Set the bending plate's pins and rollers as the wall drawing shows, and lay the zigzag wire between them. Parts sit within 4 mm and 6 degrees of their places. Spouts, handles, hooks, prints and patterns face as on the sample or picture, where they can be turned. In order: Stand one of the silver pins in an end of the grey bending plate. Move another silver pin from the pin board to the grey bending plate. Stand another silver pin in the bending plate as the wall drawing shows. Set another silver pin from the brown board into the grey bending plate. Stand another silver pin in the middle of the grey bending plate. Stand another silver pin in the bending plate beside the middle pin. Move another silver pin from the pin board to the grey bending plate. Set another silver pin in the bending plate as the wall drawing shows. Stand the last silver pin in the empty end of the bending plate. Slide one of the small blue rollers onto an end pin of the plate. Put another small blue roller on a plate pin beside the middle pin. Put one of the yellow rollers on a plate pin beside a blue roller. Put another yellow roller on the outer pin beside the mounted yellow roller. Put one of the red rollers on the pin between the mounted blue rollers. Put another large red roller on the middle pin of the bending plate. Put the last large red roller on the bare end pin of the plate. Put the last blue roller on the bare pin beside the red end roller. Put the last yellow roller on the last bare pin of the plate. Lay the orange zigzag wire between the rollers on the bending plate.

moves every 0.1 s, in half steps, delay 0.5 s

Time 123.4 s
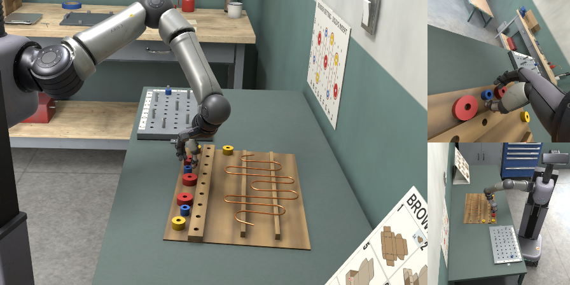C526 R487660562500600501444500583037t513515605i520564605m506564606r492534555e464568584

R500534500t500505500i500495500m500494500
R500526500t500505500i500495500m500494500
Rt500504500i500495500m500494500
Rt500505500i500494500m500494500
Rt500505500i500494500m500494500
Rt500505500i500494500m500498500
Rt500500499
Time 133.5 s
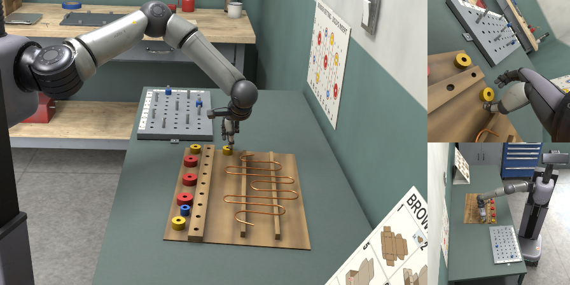C526 R515659593500600500485500599044t512511605i520568605m505568605r492534555e463575591

R498534500t500505500i500495500
R498524500t500505500i500495500m500495500
R498512500t500505500i500495500
Rt500505500i500495500m500495500
Rt500505500i500495500m500495500
Rt500506500i500494500m500495500
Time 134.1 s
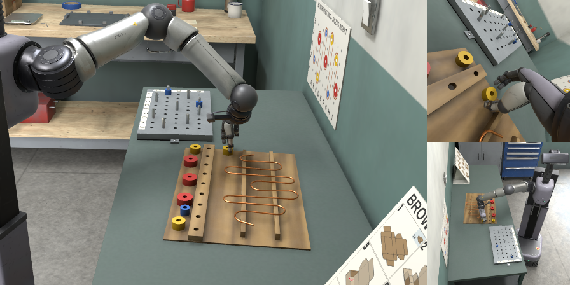C526 R515663593500600500485500599036t513515605i520564605m505564605r492534555e464577591

Rt500501499i500499500m500495500
Rt501507498i499497499m500499499
Rt501512496i499495498m500497498r500500498
Rt501515496i499494498m500497498
R498496502t501511498r500500498
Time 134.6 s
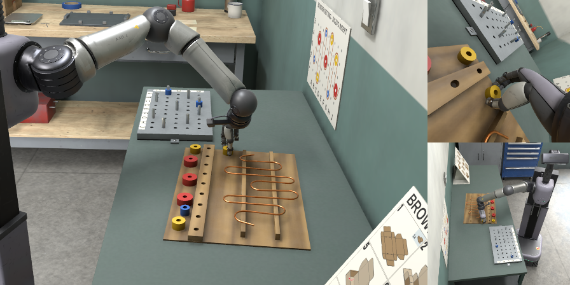C526 R515665593500600500485500599025t513520605i520557606m505558605r492534555e465579591

R496490502r500500498
R496476502r500500498
R496460502r500500498
R495438507
R492422519r500500498
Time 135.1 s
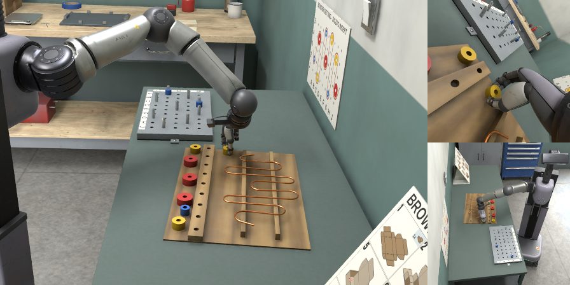C526 R515665593500600500485500599022t512522604i520557605m505557605r492534553e465579590

R480418552500498500500t502512497m500495499r500500498
R468426583t502514496i499492498m500495498r500500498
R458448612m500494498r500501498
R452470627t502514496
R449486635
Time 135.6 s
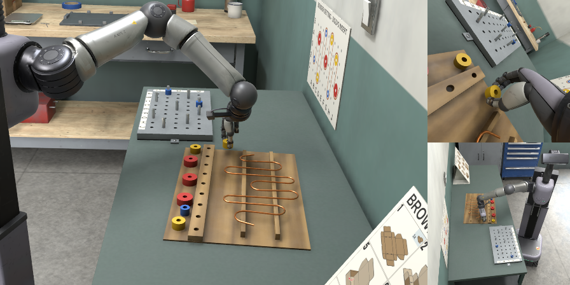C526 R514659594500600500485500599022t512522605i520557605m505557605r492534551e463575591

R449494635r500501499
R449498635
R450500631
R453502623
R457504610
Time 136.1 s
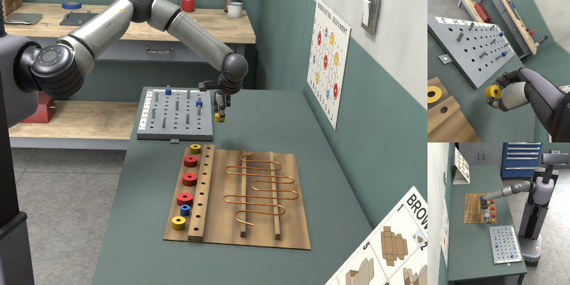C526 R508647613500600500484500599022t512522604i520557605m505556605r492535548e452568598

R465510590
R471516571
R480518548
R486518529
R493512511
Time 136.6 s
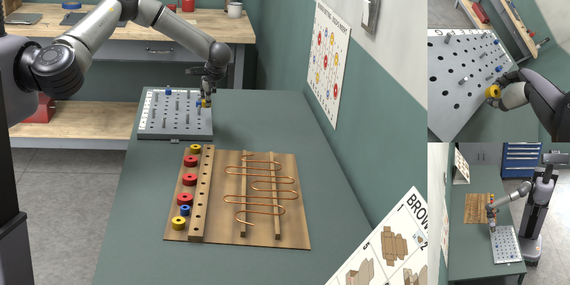C526 R498647639500600500484500599022t512522604i520557605m505556605r492536547e440570607

hold
hold
hold
hold
R498498500
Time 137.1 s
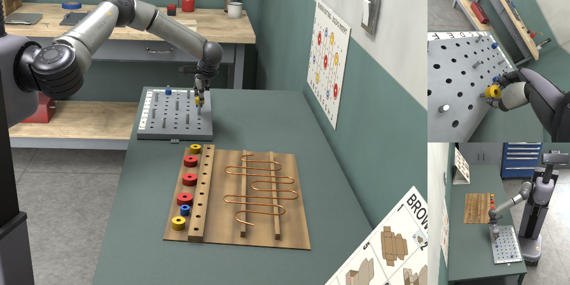C526 R493651651500600500484500599022t512522604i520557605m505556605r492536547e436574611

R498500500
R498504500
R498508500
R498510498
R498510498
R498512498
R498512500
R498512500
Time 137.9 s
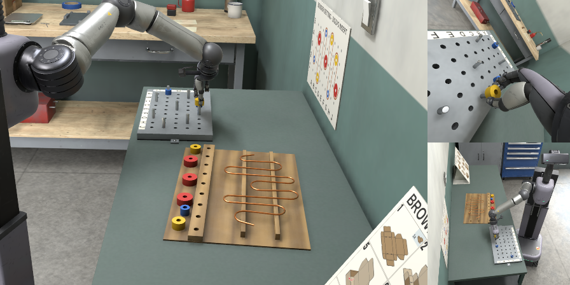C526 R493652652500600500484500599022t512522604i520557605m505556605r492536547e436575611

R498512500
R498512498
R496512498
R496510498
R496510500
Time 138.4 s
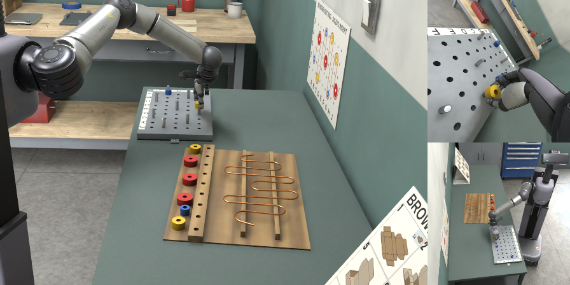C526 R493655652500600500484500599022t512522604i520557605m505556605r492536547e437576611

R498512500
R498512500
R498510498t503514496i498491498
hold
hold
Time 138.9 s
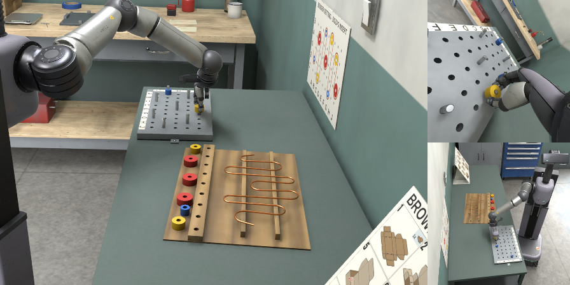C526 R493658652500600500484500599022t512522604i520557605m505556605r492536547e438578612

hold
hold
R498498500t501507498i500495499m500497499
R498500500t499500500i500499500m500499500
Rt500499500i500502500m500502500
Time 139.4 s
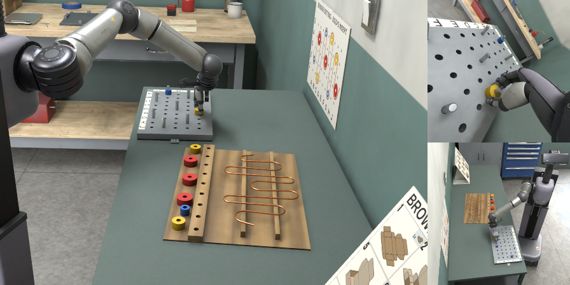C526 R493660652500600500484500599022t513522604i520557606m505556605r492536547e438579612

Rt500498500i499503500m500503500
R496496500t500497500i500504500m500504500
R498490500t500492500i500507500m500508500r500499502
R498474500t500491500i500508500m500509500r500499504
R498452500r500498505
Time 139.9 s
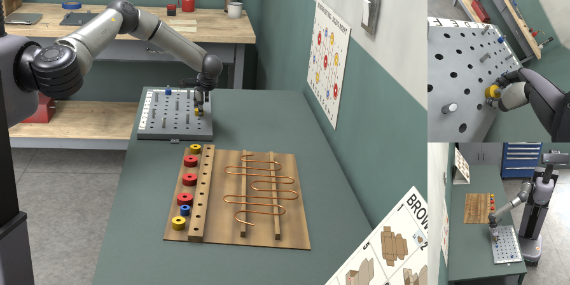C526 R493661652500600500484500599024t513521605i520558606m505556605r492536547e438579612

R496438483r500499505
R495432455r500499504
R495444421500498500500r500500503
R493462392500496500500
R493478374
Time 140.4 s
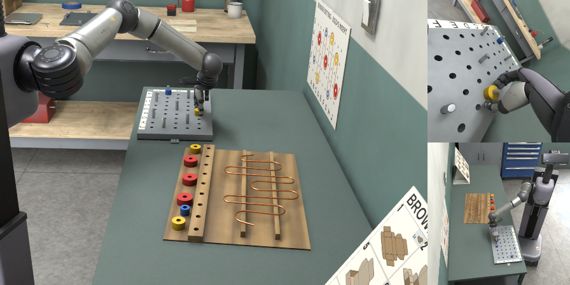C526 R493659652500600500484500599041t513513605i520566606m505566605r492535550e438579612

R492490368500494500500
R492496364500494500500
R490498364498494500500
R492500366498494500500
R492506370498494502500
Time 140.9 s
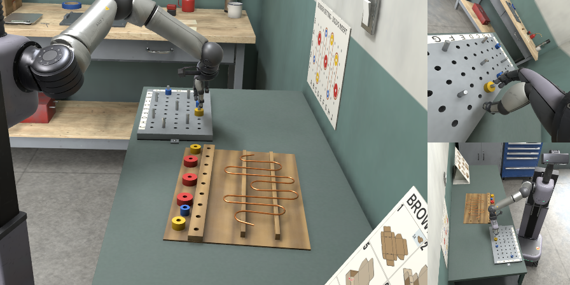C526 R493648639500600500483500598045t513510605i520568606m505568605r492534555e436569609

R492518382500494502500
R492534400
R493544425500496500500
R494550449
R495546471
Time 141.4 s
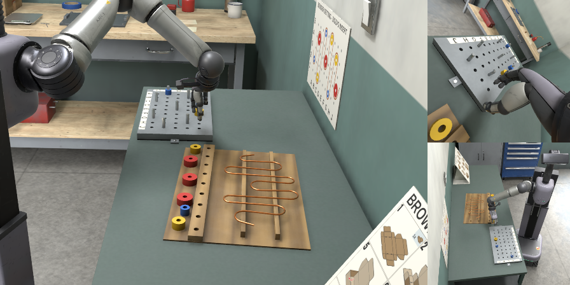C526 R492648612501600500479500598045t513510605i520568606m505568605r492534555e440563603

R498538486
R499526494
hold
R498504500
hold
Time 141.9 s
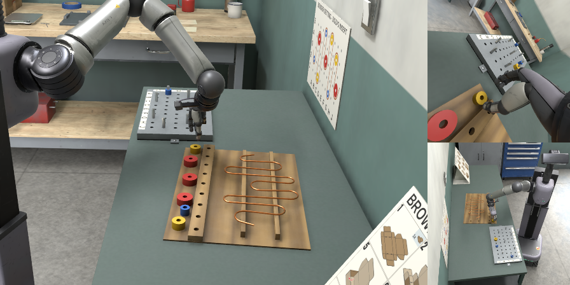C526 R492655594500600500476500597045t513510605i520568606m505568605r492534555e449564598

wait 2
R498514500t500505500i500495500m500495501
R498530500
R498534500t499505500i500495500m500495500
R500526500t499504500i500494500m500494500
Rt500504500i500494500m500494500
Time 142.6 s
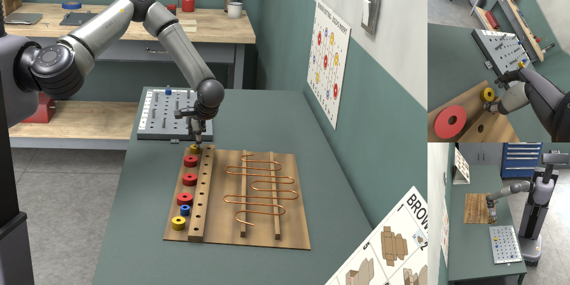C526 R492660593500600500476500597045t513510605i520568606m505568605r492534555e452567598

Rt500504500i500494500m500495500
Rt500505500i500494500m500494500
Rt500505500i500493500m500494500
Rt500500499i500499500m500494500
Rt501506499i500496499m500498499
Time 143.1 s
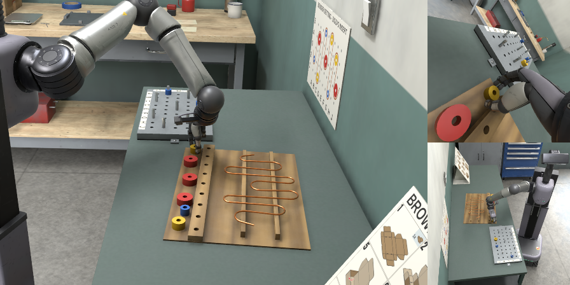C526 R492664593500600500476500597034t513516605i520562606m505562605r492534555e454570598

Rt501512497i499495498m500497498r500500498
Rt501513497
R496496502r500500497
R496490502t501512498i499493498m500495498
R498476502r500500498
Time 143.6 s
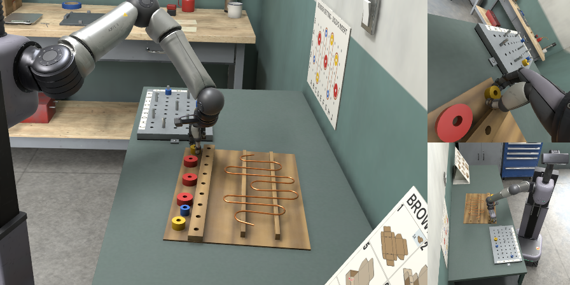C526 R492665593500600500476500597024t512518605i520555606m505555606r492534555e454571598

R498460502r500500498
R497438508r500500498
R493420523500498500500t501513497i499492498m500494498r500500498
R487416557t501514496i499491497r500500498
R483426593500496500500t501515496r500501498
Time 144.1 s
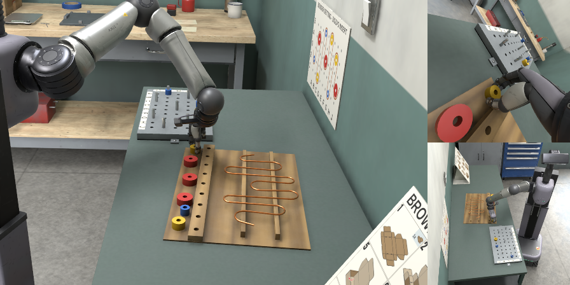C526 R492665593500600500476500597022t513520604i520556606m505555606r492534552e454570598

R477450622500496500500
R476474634500494500500i499491498m500494497r500501499
R476492632r500501499
R477502620500496500500
R480510600
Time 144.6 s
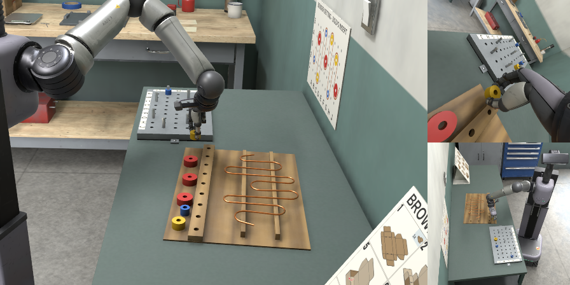C526 R491653597500600500475500597022t513520605i520555606m505555605r492534549e447564599

R482514580
R487518555
R492520531
hold
R498506504
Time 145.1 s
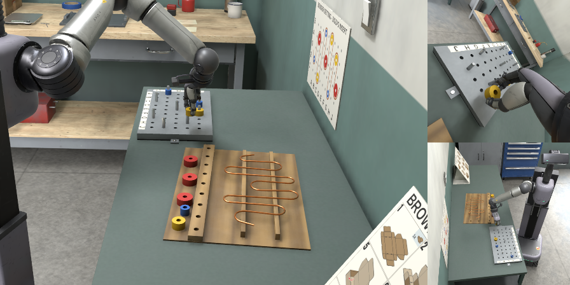C526 R487647622500600499472501596022t513520605i520555606m505554605r492535547e435563606

hold
hold
R496498500
hold
hold
